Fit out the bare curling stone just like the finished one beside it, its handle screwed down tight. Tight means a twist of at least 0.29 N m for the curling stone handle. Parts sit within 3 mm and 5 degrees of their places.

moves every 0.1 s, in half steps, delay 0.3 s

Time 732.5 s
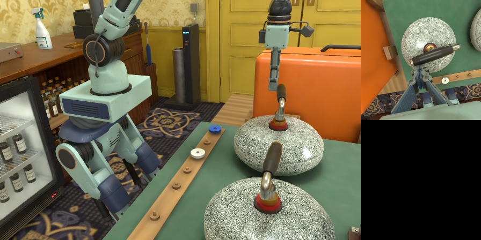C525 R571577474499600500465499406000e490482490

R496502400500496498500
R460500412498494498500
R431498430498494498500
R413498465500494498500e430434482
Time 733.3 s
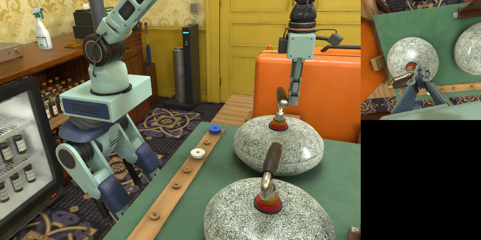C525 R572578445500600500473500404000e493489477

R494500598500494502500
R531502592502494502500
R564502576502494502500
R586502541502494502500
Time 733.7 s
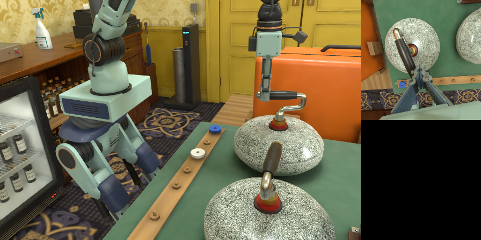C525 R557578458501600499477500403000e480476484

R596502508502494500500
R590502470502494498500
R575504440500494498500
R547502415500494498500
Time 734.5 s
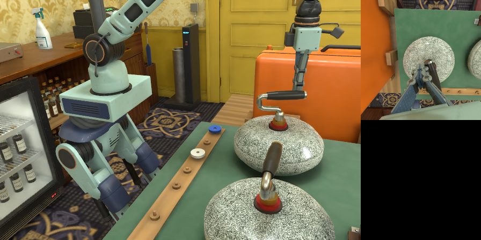C525 R585578462499600501486500401000e502496482

R405496484500494500500
R413496514498494500500
R431498535500494500500
R453500541500494502500
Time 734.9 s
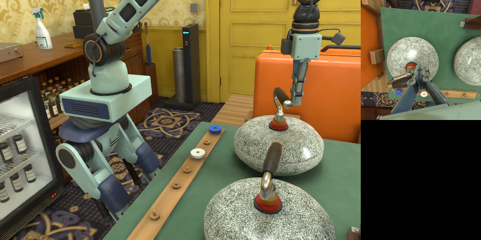C525 R574579445500600501491501400000e494491475

R474500534500494502500
R488486520
R497470508
R509460506
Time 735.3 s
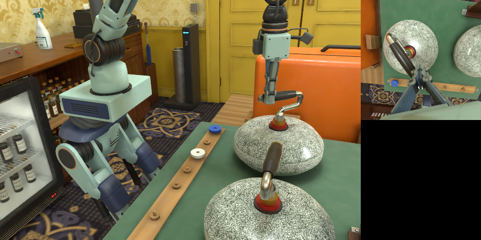C525 R558578451501600500495500400000e481479479

R525460510502500502540
R542474517500500502540
R555492521500500500540
R551502521500500500538
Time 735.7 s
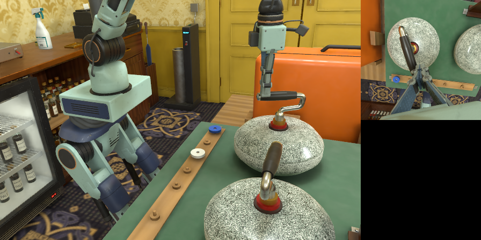C525 R558573454500600500497500400000e479477482

R540502517
R523500510
R510500504
hold
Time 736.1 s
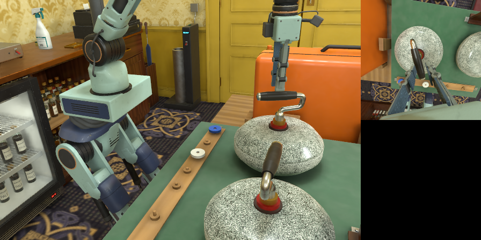C525 R568569458500600500497500400037e486482482

hold
hold
hold
hold
R502500498
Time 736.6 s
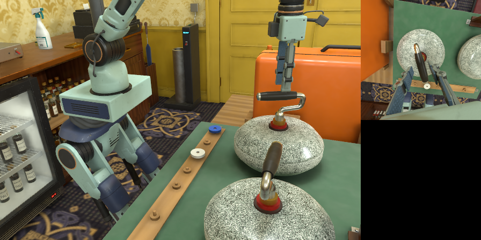C525 R571570459500600500497500400048e489483482

hold
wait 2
R498510502
R498520502500502500500
R498532500
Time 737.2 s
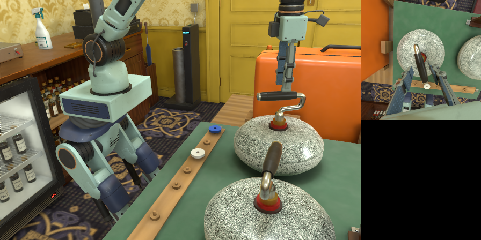C525 R571570459500600500497500400048e489483482

R500538502500502500500
R500534500
R498524500
R498512500
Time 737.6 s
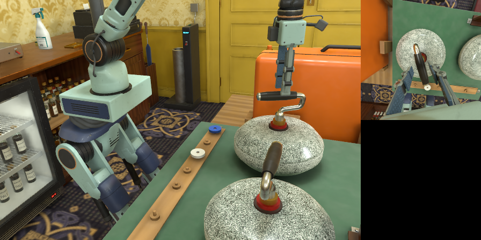C525 R571574459500600500496500400048e489484482

R500504500
hold
R500500500500500500462
hold
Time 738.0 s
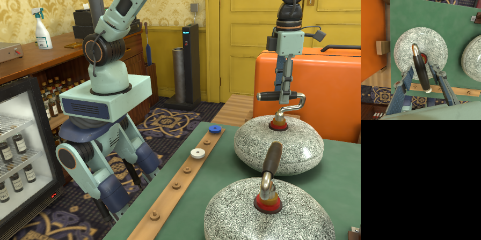C525 R571579459500600500496500400048e490485481

hold
hold
hold
hold
hold
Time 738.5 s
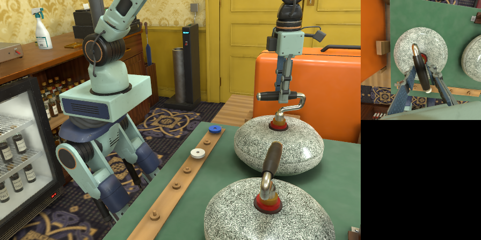C525 R571579459500600500496500400028e490485481

hold
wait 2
R500500500500516500500
R500500500500536500500
R500500500500562500500
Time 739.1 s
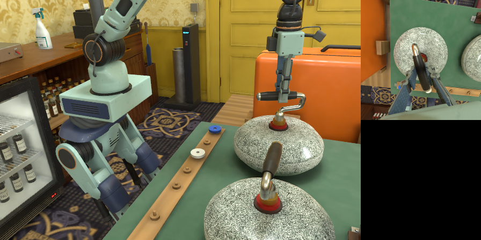C525 R571579459500600500496500400026e490485481

R500500500500582500500
R500500500500592500500e504500513
R500500500498594500500
R500500500498592500500
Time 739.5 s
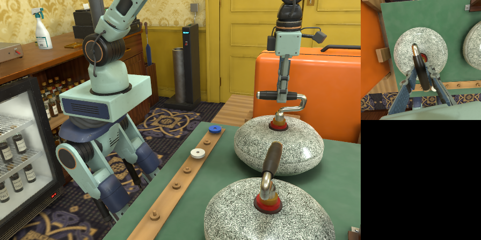C525 R571579459500600500469500405026e491485483

R500500500498594500500
R500500500498596502500
R500500500498592502500
R500500500498588502500
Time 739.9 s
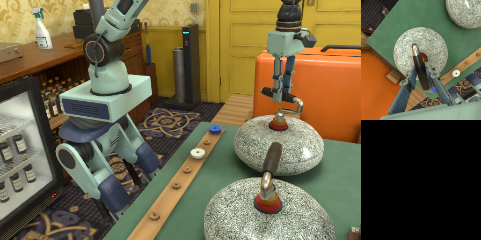C525 R571579459500600501415501447026e492484486

R500500500498578502500
R500498500498558502500
R500498500498540502500
R498498500498522500500
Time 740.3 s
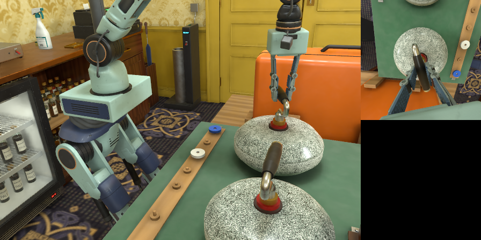C525 R571579459500600501401500515026e493484491

hold
hold
R500498500500504500528
hold
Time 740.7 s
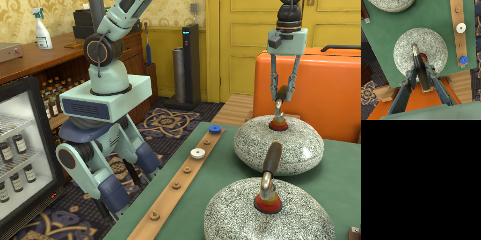C525 R571579460500600500410500543026e494485493

hold
hold
hold
hold
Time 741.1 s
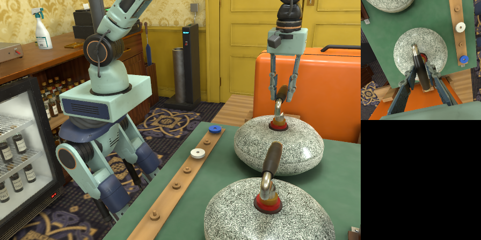C525 R571579459500600501410500544037e494485493

hold
R500488500
R500472500
R498450500
R496434501
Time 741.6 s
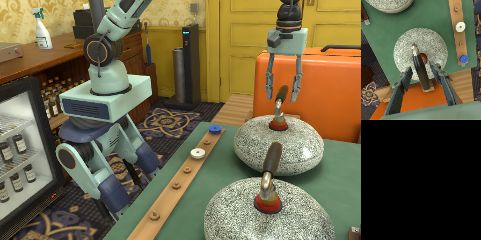C525 R571579460500600500411500545055e494485493

R483426507
R467426515
R447438524
R432456531
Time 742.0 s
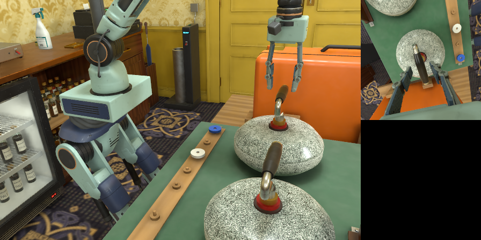C525 R570569460500600500411500545055e492482494

R430470533
R434476530
R452484520
R469490513
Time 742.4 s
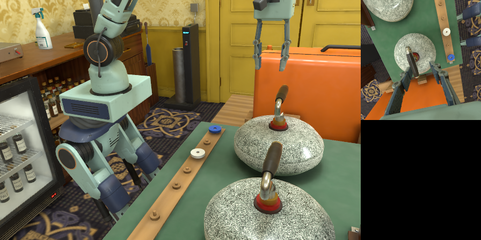C525 R560556464501600500411501545055e480473498

R485496506
R496498501
hold
hold
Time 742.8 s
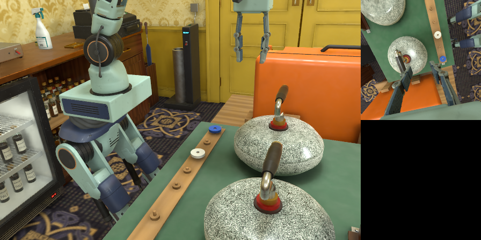C525 R549552470501600500411501545055e469467501

hold
hold
hold
hold
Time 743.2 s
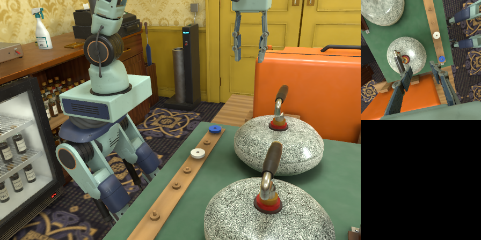C525 R548552470500600500411500545055e468467501

hold
hold
hold
hold
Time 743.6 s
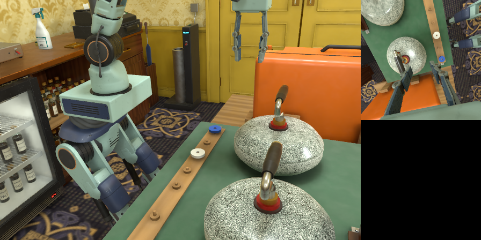C525 R548552470500600500411500545055e468467501

hold
hold
hold
hold
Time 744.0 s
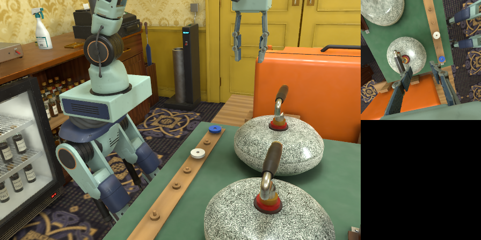C525 R548552470500600500411500545055e468467501

done
